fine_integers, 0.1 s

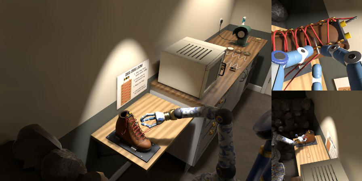R 638 -17 987, 80 55 -25, 60 -67 44, 25, tips 0 -15 147, 13 8 147, -26 15 147. Base. Camera 128 1117 2038, 38 -75 -54, -88 -48 5
63757,-1703,98727,-20814,-12330,-18741,2455,0,-1522,14678,1344,761,14698,-2611,1511,14691,0,0,0

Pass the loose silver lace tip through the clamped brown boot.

64314,-717,98686,-23347,-13981,-17634,2447,0,-1582,14664,1339,742,14699,-2638,1519,14684,-2,3,2
